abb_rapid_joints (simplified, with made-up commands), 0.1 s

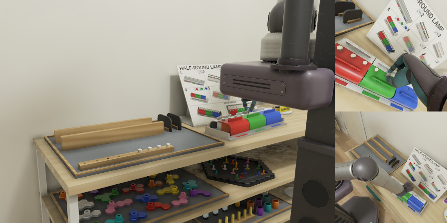R joints 61 58 14 98 -107 -21 50, 458 -314 96, 0 1 -100, 99 10 0, 2, tips 15 34 124, 16 57 126, 6 44 65, -10 42 58, -22 41 52. Torso joints 771. Base. Camera -440 708 369, 81 -54 -22, -55 -83 1
MoveAbsJ [61.2,57.9,14.2,97.6,-107.2,-21.2,50.4], v10, fine, tool0;
g_MoveTo 1.7;
Set_thumb [15.3,34.0,124.2];
Set_index [15.9,57.4,125.9];
Set_middle [6.3,44.0,65.2];
Set_ring [-9.7,41.6,57.6];
Set_little [-21.9,41.2,52.4];
Set_torso [771.2];
Set_base [0.0,0.0,0.0];

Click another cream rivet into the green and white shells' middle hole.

MoveAbsJ [61.4,58.3,14.5,97.4,-106.9,-20.9,49.7], v20, fine, tool0;
g_MoveTo 0.0;
Set_thumb [15.6,41.4,122.3];
Set_index [17.7,49.0,123.3];
Set_middle [6.3,43.9,65.8];
Set_ring [-9.8,41.7,57.5];
Set_little [-21.3,40.4,52.9];
Set_base [0.0,-0.2,0.0];
